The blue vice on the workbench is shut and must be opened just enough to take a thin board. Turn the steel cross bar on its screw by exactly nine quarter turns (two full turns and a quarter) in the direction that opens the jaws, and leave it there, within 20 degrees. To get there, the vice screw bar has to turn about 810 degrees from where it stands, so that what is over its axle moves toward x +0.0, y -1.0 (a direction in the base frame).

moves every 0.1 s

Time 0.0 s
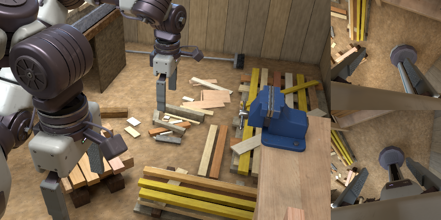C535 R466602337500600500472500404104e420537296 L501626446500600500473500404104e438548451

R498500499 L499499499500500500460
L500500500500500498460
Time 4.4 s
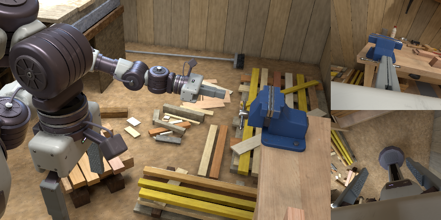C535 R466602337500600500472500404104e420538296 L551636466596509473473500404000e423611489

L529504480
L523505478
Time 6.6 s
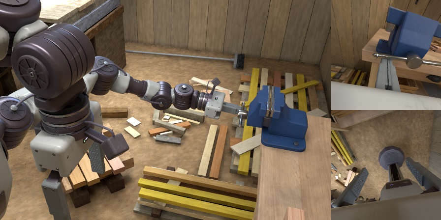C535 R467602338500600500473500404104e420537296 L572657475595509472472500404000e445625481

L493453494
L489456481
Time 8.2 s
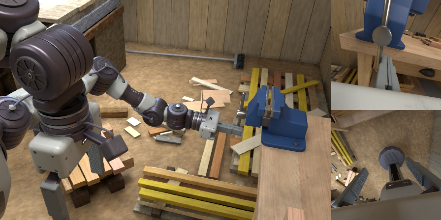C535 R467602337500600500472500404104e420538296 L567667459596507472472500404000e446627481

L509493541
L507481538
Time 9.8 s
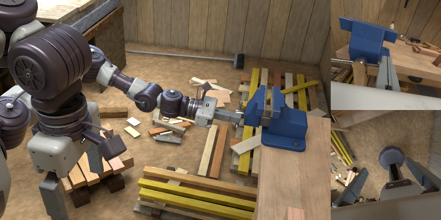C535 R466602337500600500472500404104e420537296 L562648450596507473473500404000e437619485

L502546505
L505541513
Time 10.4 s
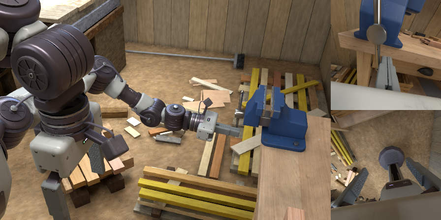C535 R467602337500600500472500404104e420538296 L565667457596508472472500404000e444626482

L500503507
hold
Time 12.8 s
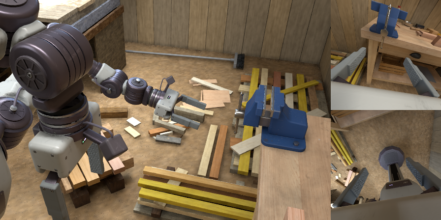C535 R466602337500600500472500404104e420538296 L530658468593525473472500404104e412603490

hold
hold
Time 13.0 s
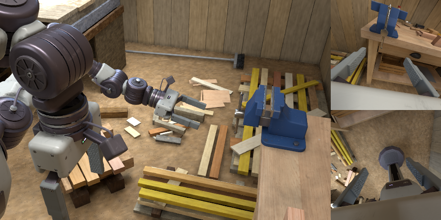C535 R466602337500600500472500404104e420538296 L530658468593525473472500404104e412603490

hold
hold
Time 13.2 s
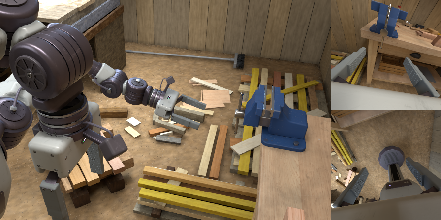C535 R466602337500600500472500404104e420538296 L530658468593525473472500404104e412603490

hold
hold
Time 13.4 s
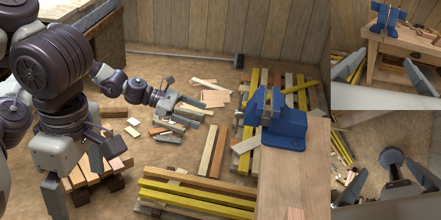C535 R466602337500600500472500404104e420538296 L530658468593525473472500404104e412603490

done
